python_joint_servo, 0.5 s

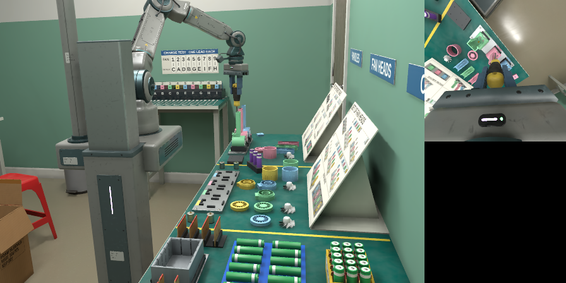R joints -3 39 -54 97 35 63 155, 488 -291 1055, -1 1 -100, 61 79 1, 31. Torso joints 582. Base. Camera -1285 -549 1285, 95 20 -24, 20 -98 -4
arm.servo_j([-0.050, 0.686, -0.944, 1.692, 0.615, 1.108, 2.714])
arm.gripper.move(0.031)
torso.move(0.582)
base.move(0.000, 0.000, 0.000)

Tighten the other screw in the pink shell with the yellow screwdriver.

arm.servo_j([-0.021, 0.645, -0.883, 1.689, 0.546, 1.087, 2.468])
arm.gripper.move(0.000)
